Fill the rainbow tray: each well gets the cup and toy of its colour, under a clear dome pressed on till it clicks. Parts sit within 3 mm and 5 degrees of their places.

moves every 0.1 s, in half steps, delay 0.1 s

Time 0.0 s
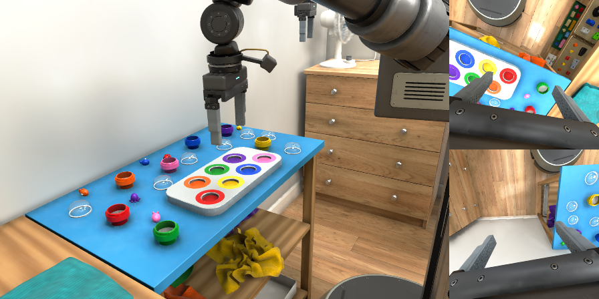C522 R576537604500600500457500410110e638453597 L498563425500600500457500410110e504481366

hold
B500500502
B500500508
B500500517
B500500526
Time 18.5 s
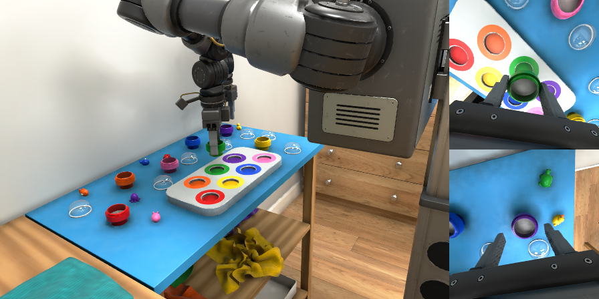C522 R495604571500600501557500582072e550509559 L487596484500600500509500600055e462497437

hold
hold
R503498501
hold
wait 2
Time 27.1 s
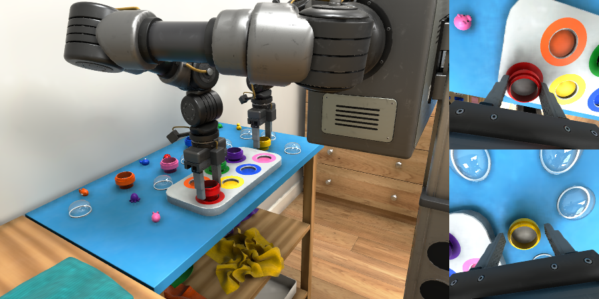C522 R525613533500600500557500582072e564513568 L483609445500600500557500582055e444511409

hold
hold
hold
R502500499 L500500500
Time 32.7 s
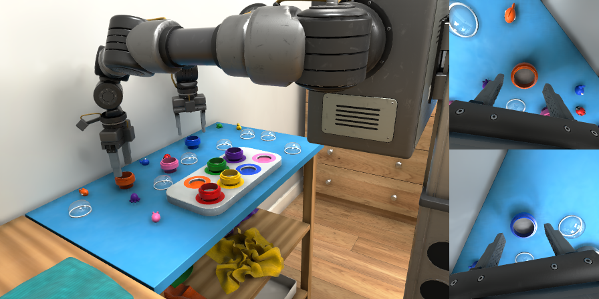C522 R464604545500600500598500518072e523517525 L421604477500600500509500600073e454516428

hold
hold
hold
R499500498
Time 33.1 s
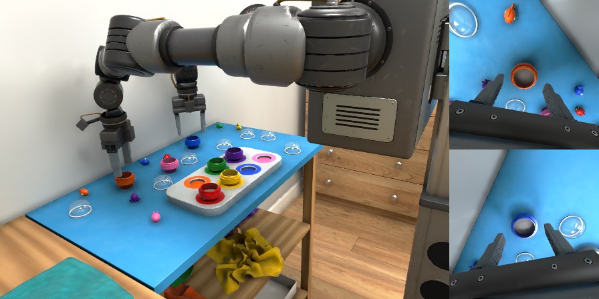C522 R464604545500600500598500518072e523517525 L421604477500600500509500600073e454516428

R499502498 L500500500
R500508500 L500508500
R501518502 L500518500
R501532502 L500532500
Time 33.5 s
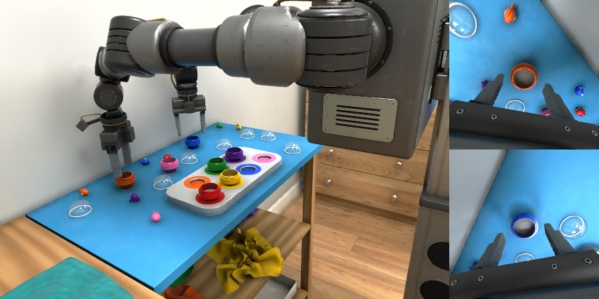C522 R464606545500600500598500518072e522519524 L421606477500600500509500600073e454518429

R500542500 L497542499
R500538500 L499540498
R500526500 L500526500
R500514500 L503514501
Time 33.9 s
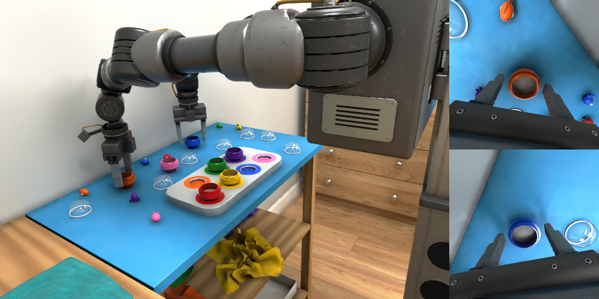C522 R464613545500600500598500518072e522525522 L421613477500600500509500600073e455523430

R502508499500500500478 L500506500498498501478
L500502500
L500502500500500500500
L500500500
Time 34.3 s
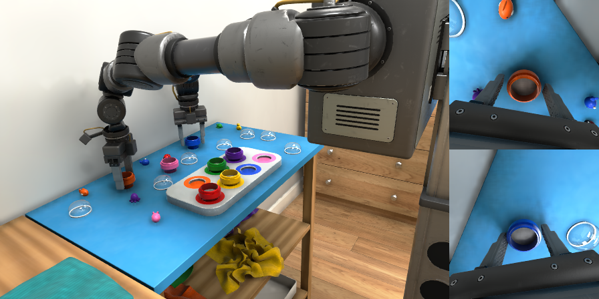C522 R465614545500600500598500518055e522526522 L421614477500600500508500600057e456524431

hold
hold
R500498500 L500496500
R503488497 L502484499
R509476490 L512468497
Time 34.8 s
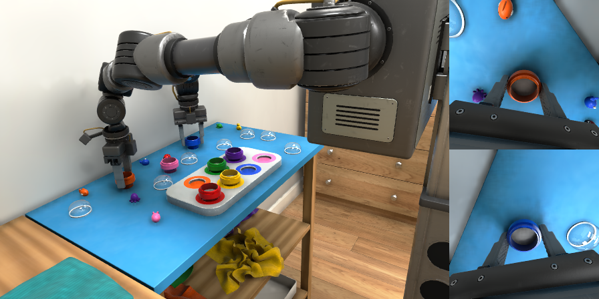C522 R464614545500600500598500518055e522526522 L421614477500600500509500600055e456524431

R524460470502492499500 L543454489500506500500
R538450448500480500500 L580446484500514500500e460446435
R549444432500464500500 L607444479500524500500e465434435
R557448422498450501500 L624452473499534498500e478438451
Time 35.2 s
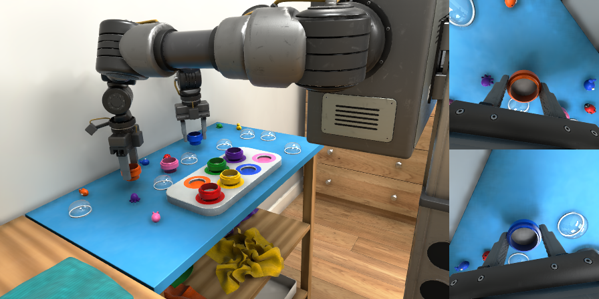C522 R468607539500600500597500524055e527516533 L429606476499600500513500599055e450516422

R563456415500442500500 L633462469499540498500e491444471
R563464415499440498500 L631470470499540498500e501446487
R559476421499442498500 L621480472499538498500e504464500
R553486428499446498500 L609488476499536498500e506480508
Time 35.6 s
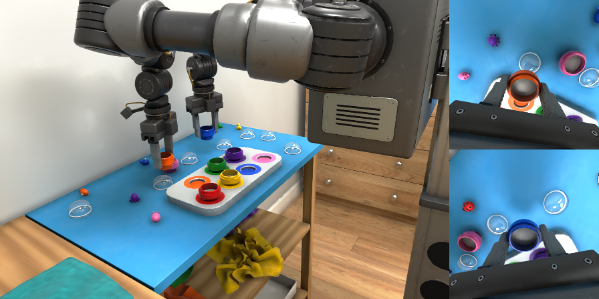C522 R482597520499600501578500563055e534502542 L458597469499600501541500591055e448502415

R540496447499458498500 L580498484499528498500e509490516
R525502467499472498500 L551504491499518498500e508496514
R511504484497486499500 L524504496499510498500e502502505
hold
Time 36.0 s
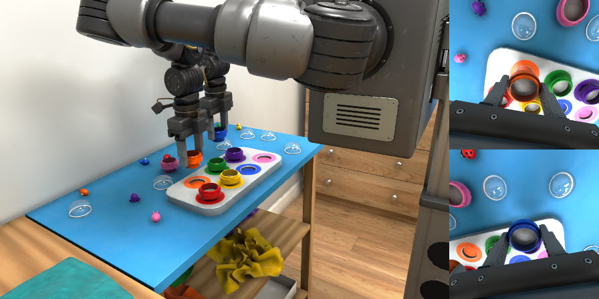C522 R489596510499600501558500582055e535500542 L473596466499600500557500582055e449501417

hold
hold
L500510500
L500524500
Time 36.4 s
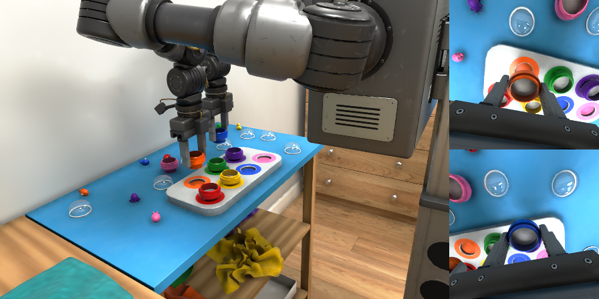C522 R489596510500600500557500582055e535500542 L473596466500600500557500582055e449501417

L500546500
L500560500
L500554500
L500536500
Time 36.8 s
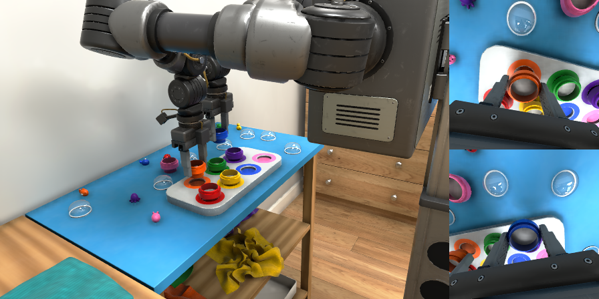C522 R489596510500600500557500582055e535500542 L473606466500600500557500582055e449509419

L502518499
L502508499500500500511
hold
hold
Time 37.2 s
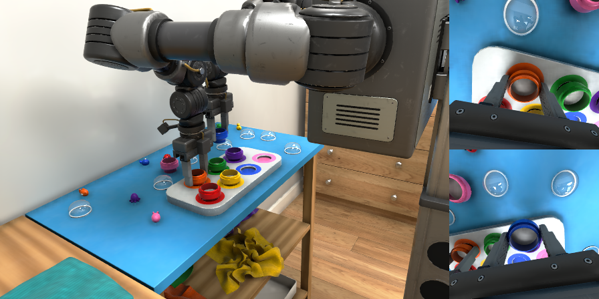C522 R489596510500600500557500582055e535500542 L474610466500600500557500582055e449512419

L500500500
R502498499 L500498500
R504496494 L500488500
R510492487 L498476501
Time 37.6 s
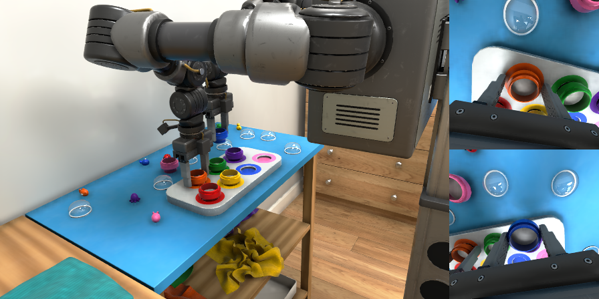C522 R490596510500600500557500582055e535500542 L474610466500600500557500582066e449511419

R519488474 L494456507
R529486461 L486444517
R535488451 L468456536
R538492448 L448478556500500500460e517480528
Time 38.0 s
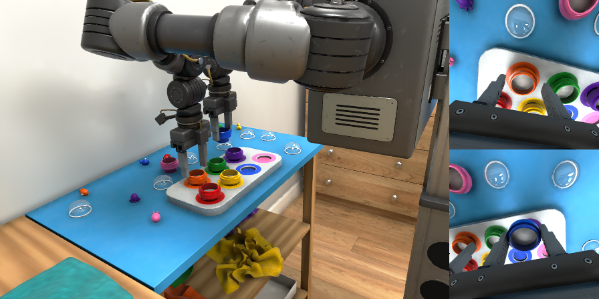C522 R494594503499600500557501582055e534499542 L471601469500600500557500582066e449505419

R538498448 L440494566500500500460
R537502446 L435500570500500500460
R538506448 L437504570500500500460
R538508448e482502475 L438504567501498502470
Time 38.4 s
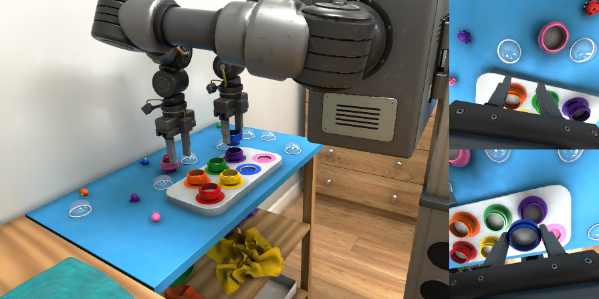C522 R502593492499600500557500582055e532499538 L459599483501600500557500582032e455505429

R535510451 L438506567503484507500
R530510460 L435508570506466515500
R520510471 L433510571512440521500
R512506484 L430510570518420527500
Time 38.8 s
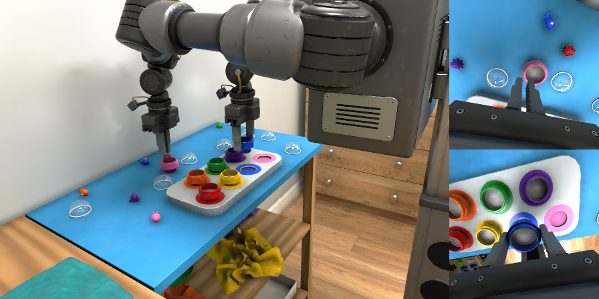C522 R509596483500600500557500582055e529500534 L445600497494600502543501590009e463510441

R505502491 L436510563524412529500
R503500497 L444508556527416527500
L459506540525436522500
L474504525517458514500
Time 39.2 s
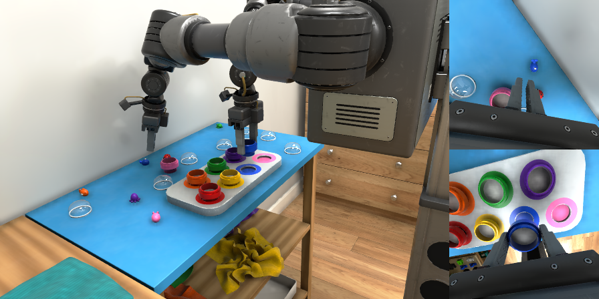C522 R510596482500600500557500582055e528501533 L433602509473596509487487598009e471518448

L488502512508480508500
R500500500502500499500
L500500500
hold
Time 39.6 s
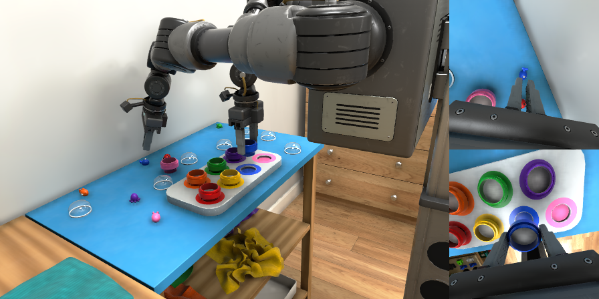C522 R510596482500600500557500582055e528501533 L430602512468594510475481595009e473520450

hold
R500510500 L493518503
R499524498 L486538504
R499546498 L482550504
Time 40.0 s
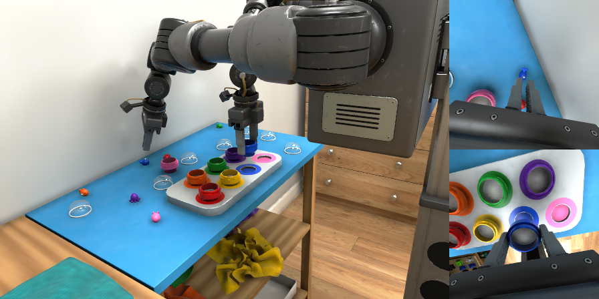C522 R510598482500600500557500582055e528503533 L429605512468594510475481595009e475523452

R500560500 L483544505e549554526
R500554500 L489528505501502502500e531536517
R500536500 L497510503e511514506
R502518499 Le503504501
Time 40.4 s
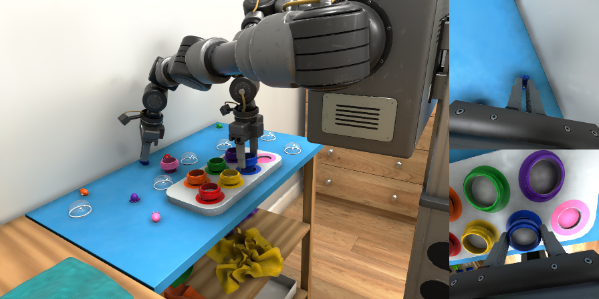C522 R510608482500600500558500582055e526511532 L427612513467594510476481595009e482531455

R500508500500500500511 L499502498500500500491
R500504500
hold
hold
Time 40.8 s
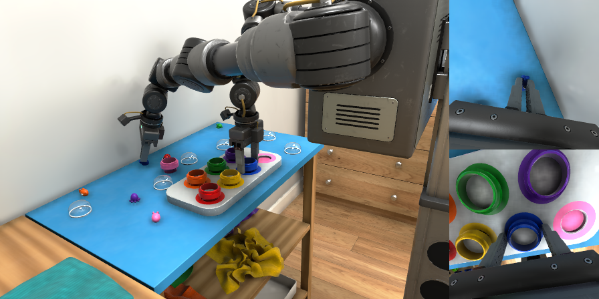C522 R510610482500600500557500582066e526512532 L426612513467594511476481595004e482531456

R500496500
R500482500
R499462503
R495428518501502502500
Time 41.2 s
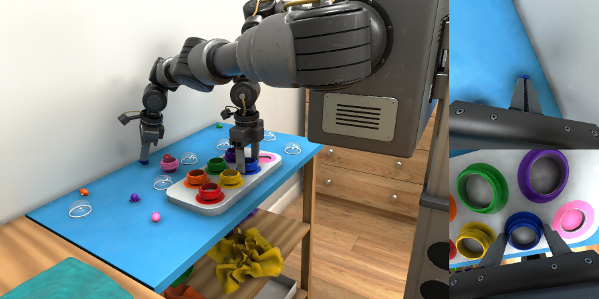C522 R510608482500600500558500582066e527509533 L427612513467594511476481595003e483531456

R491404539504504505500 L501502497e492496497
R485414579510510507500 L505488496e474478490
R480442612511512506468 L512474492e454458475
R480472612510510507500 L528460490499504498500e435444457
